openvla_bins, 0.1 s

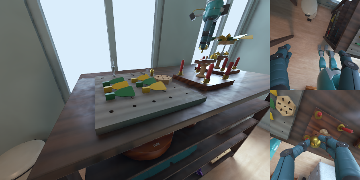R 308 -200 404, 1 91 41, 62 -33 71, 20, tips 0 -20 146, 12 17 146, -12 18 147. L -413 -150 12, 0 91 42, 82 -24 52, 126, tips 0 75 145, 12 -74 147, -12 -74 147. Base. Head -35 25. Camera 169, 0 -91 -42

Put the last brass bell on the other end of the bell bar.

128 128 128 128 128 128 11 128 128 128 128 128 128 128 128 128 128 128 128 128 128 128 255 128 128 128 128 128 128 128 128 128 128 128 128 128 128
